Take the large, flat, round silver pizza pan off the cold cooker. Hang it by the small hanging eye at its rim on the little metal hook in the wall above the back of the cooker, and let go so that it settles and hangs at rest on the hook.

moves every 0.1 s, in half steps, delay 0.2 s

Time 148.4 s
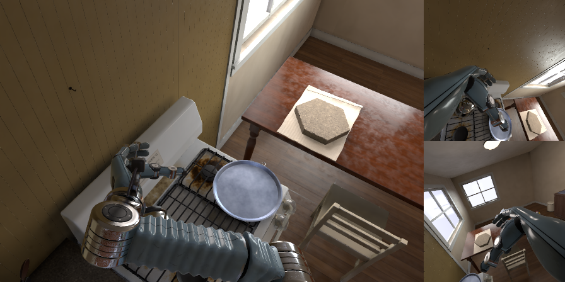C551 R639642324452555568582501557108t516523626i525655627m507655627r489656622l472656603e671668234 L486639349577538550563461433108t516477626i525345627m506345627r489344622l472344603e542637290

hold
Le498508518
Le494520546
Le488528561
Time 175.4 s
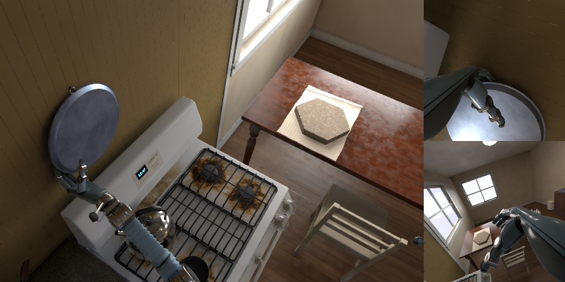C551 R639657324452555568582501557108t516523626i525655627m507655627r489656622l472656603e666697260 L404726402479424562584454473075t510469628i525377626m509377628r489377622l480434584e500773323

L494502482t500501500
L489506469
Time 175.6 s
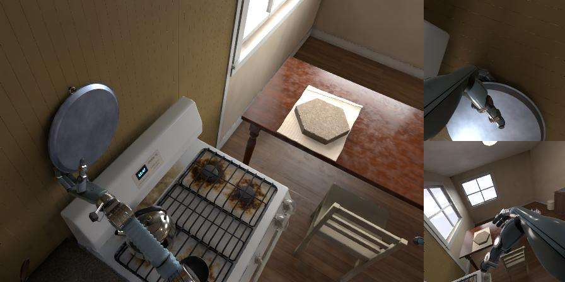C551 R639657324452555568582501557108t516523626i525655627m507655627r489656622l472656603e666697260 L403726401479424562584454473076t510470628i525377626m509377628r489377622l480434584e500773323

L483508459
L478508450t500501500
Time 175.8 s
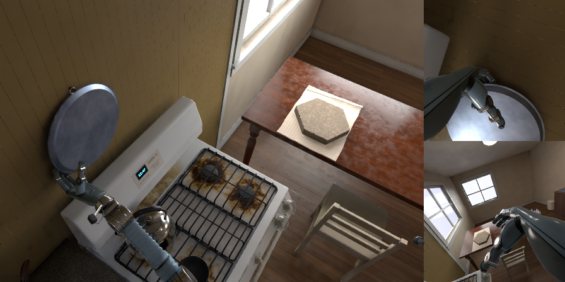C551 R639657324452555568582501557108t516523626i525655627m507655627r489656622l472656603e666697260 L403726400479424562584454473076t510470628i525377626m509377628r489377622l480434584e499775322

L476510441t500504499m498500500
L486506433t500505499i500500501e478536450
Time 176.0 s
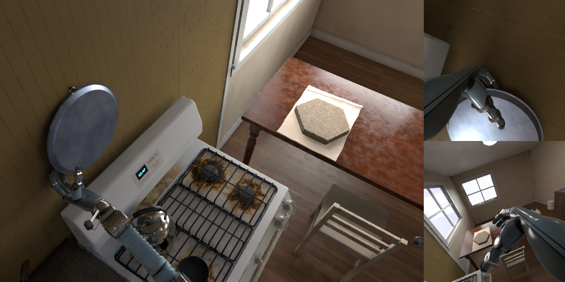C551 R639657324452555568582501557108t516523626i525655627m507655627r489656622l472656603e666697260 L400727394479425562584454473077t510471628i525377626m509377628r489377622l480434584e497777319

L505500425502494500500t500504499e499540459
L527494428502488500500t500503499r499499500
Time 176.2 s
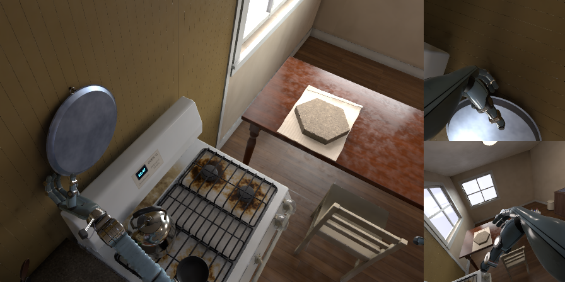C551 R639657324451555568582501557108t516523626i525655627m507655627r489656622l472656603e666697260 L398728387479425562584453473079t510473627i525377626m508377628r489377622l480434584e494781314

L549490439500484502500i500500501
L560488452500482502500t499503499
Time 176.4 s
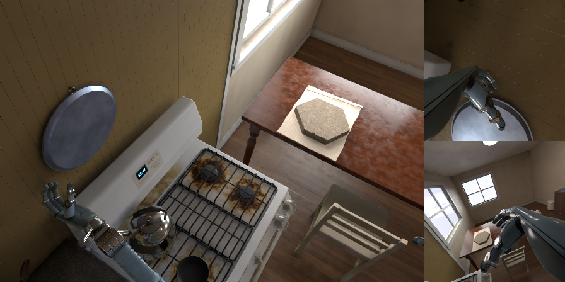C551 R639657324452555568582501557108t516523626i525655627m507655627r489656622l472656603e666697260 L399728379476424561585453475080t510474627i525377627m507377628r489377622l480434584e494785309

L558490462502482500500t499504499m499500500
L550490468502484500500t499504498e569506522
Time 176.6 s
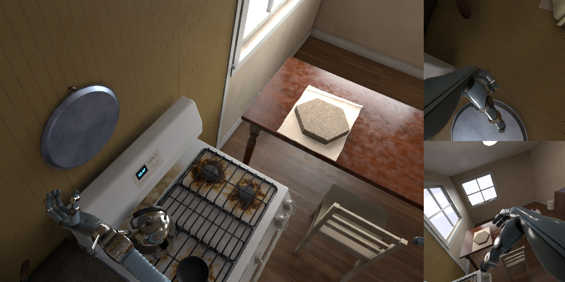C551 R639657324452555568582501557108t516523626i525655627m507655627r489656622l472656603e666697260 L405727372473425560586453481083t509476626i525377627m507377628r489376622l480434584e500789309

L543492475502488500500t500503499
L531494482502492500500
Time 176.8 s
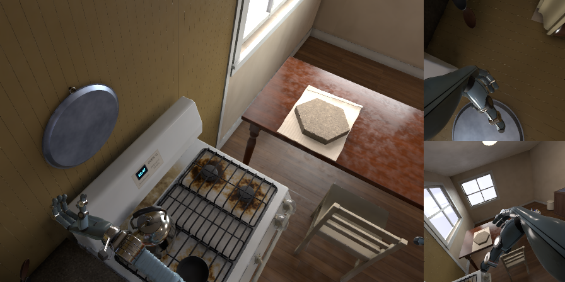C551 R640657324452555568582501557108t516523626i525655627m507655627r489656622l472656603e666697260 L410727369470425559587453485083t509476627i525377627m507377628r488376622l480434584e509790312

Lt500502499
Lt500502499
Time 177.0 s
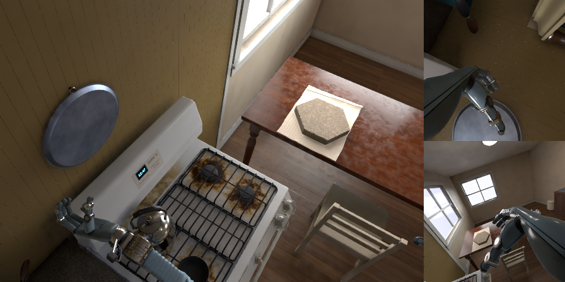C551 R639657324452555568582501557108t516523626i525655627m507655627r489656622l472656603e666697260 L415726366467425557588453489086t509479625i525377627m506377628r488376622l480434584e514791313

L500500500
Lt500502500
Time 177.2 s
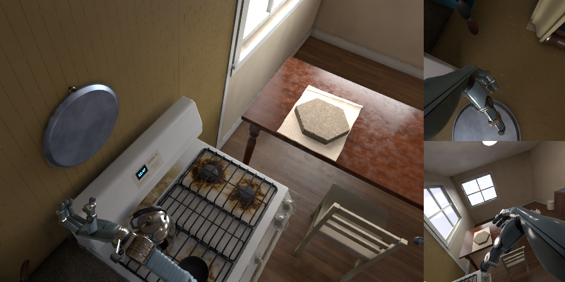C551 R639657324452555568582501557108t516523626i525655627m507655627r489656622l472656603e666697260 L416726365467425557588453490087t509480625i525377627m506377628r488376622l480434584e517791314

Lt500502499
Lt500503499
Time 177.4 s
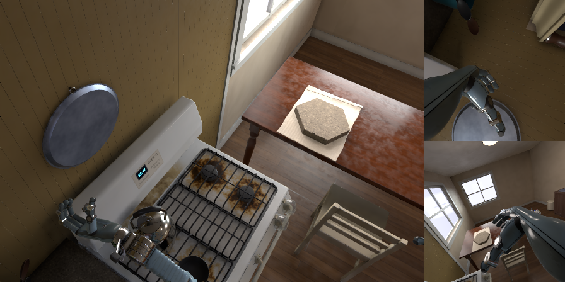C551 R639657324452555568582501557108t516523626i525655627m507655627r489656622l472656603e666697260 L416726365467425556588454490088t509481624i525377627m506377628r488376622l480434584e517791314

Lt500503499
Lt500501500
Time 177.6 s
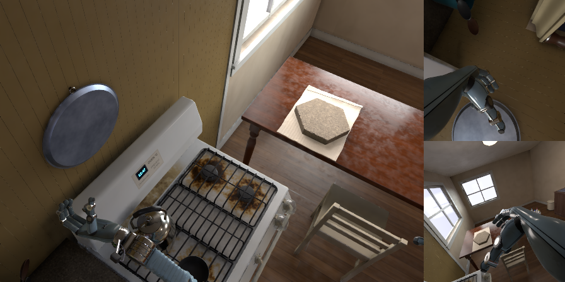C551 R639657324452555568582501557108t516523626i525655627m507655627r489656622l472656603e666697260 L416726365467424556588454490086t509480625i525377627m506377628r488376622l480434584e517791314

Lt500499500
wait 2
Lt500501500
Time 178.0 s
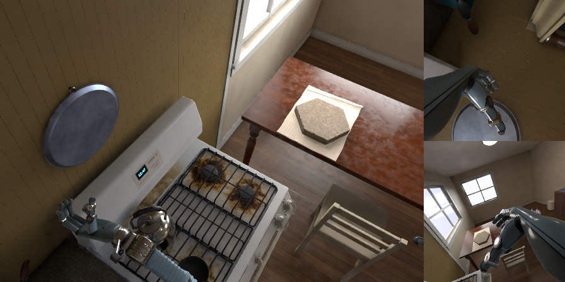C551 R639657324452555568582501557108t516523626i525655627m507655627r489656622l472656603e666697260 L416726365467424556588454490087t509481625i525377627m506377628r488376622l480434584e517791314

Lt500502499
hold
Lt500501500
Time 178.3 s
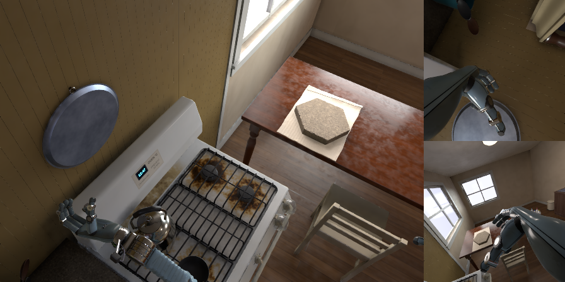C551 R639657324452555568582501557108t516523626i525655627m507655627r489656622l472656603e666697260 L416726365467424556588454490087t509481625i525377627m506377628r488376622l480434584e517791314

hold
hold
